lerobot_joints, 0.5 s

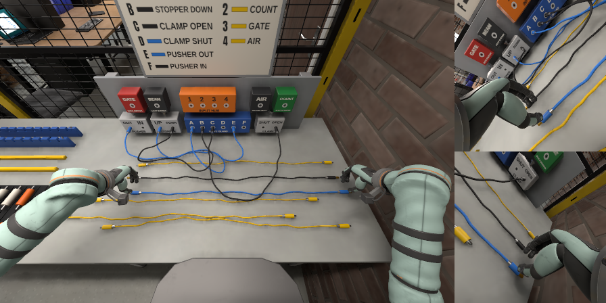R joints 3 23 24 127 67 -113 31, 387 -393 56, 0 -5 -100, 100 3 0, 21, tips 13 22 104, 20 56 106, 5 56 105. L joints 3 57 -10 136 59 -94 70, 384 308 57, 0 5 -100, -100 1 0, 22, tips 13 -22 104, 20 -57 106, 5 -57 105. Torso joints 252. Base. Head 0 45. Camera 132 0 552, 62 0 -78, 0 -100 0
{"right_j1.pos": 2.5, "right_j2.pos": 22.8, "right_j3.pos": 24.2, "right_j4.pos": 127.5, "right_j5.pos": 67.2, "right_j6.pos": -112.6, "right_j7.pos": 30.6, "right_grip.pos": 26, "right_thumb_x.pos": 12.7, "right_thumb_y.pos": 22.5, "right_thumb_z.pos": 104.3, "right_index_x.pos": 19.9, "right_index_y.pos": 56.2, "right_index_z.pos": 105.6, "right_middle_x.pos": 5.4, "right_middle_y.pos": 56.5, "right_middle_z.pos": 105.4, "left_j1.pos": 3.2, "left_j2.pos": 57.3, "left_j3.pos": -9.5, "left_j4.pos": 135.8, "left_j5.pos": 58.7, "left_j6.pos": -94.1, "left_j7.pos": 70.1, "left_grip.pos": 28, "left_thumb_x.pos": 12.5, "left_thumb_y.pos": -21.9, "left_thumb_z.pos": 104.2, "left_index_x.pos": 20.5, "left_index_y.pos": -56.7, "left_index_z.pos": 105.5, "left_middle_x.pos": 5.3, "left_middle_y.pos": -56.7, "left_middle_z.pos": 105.2, "t1.pos": 251.8, "forward.pos": 0.0, "left.pos": 0.0, "turn_left.pos": 0.0, "pan.pos": 0.0, "tilt.pos": 45.0}

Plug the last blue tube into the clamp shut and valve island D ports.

{"right_j1.pos": -0.7, "right_j2.pos": 19.0, "right_j3.pos": 21.9, "right_j4.pos": 124.3, "right_j5.pos": 58.4, "right_j6.pos": -102.7, "right_j7.pos": 23.4, "right_grip.pos": 27, "right_thumb_x.pos": 12.7, "right_thumb_y.pos": 22.3, "right_thumb_z.pos": 104.4, "right_index_x.pos": 19.8, "right_index_y.pos": 56.2, "right_index_z.pos": 104.8, "right_middle_x.pos": 5.9, "right_middle_y.pos": 56.8, "right_middle_z.pos": 104.7, "left_j1.pos": 0.0, "left_j2.pos": 53.5, "left_j3.pos": -13.3, "left_j4.pos": 132.3, "left_j5.pos": 49.3, "left_j6.pos": -87.9, "left_j7.pos": 66.7, "left_grip.pos": 27, "left_thumb_x.pos": 12.5, "left_thumb_y.pos": -21.8, "left_thumb_z.pos": 104.2, "left_index_x.pos": 20.4, "left_index_y.pos": -56.9, "left_index_z.pos": 105.6, "left_middle_x.pos": 5.7, "left_middle_y.pos": -56.2, "left_middle_z.pos": 105.3, "t1.pos": 251.8, "forward.pos": 0.1, "left.pos": 0.0, "turn_left.pos": 0.0, "pan.pos": -0.1, "tilt.pos": 44.9}
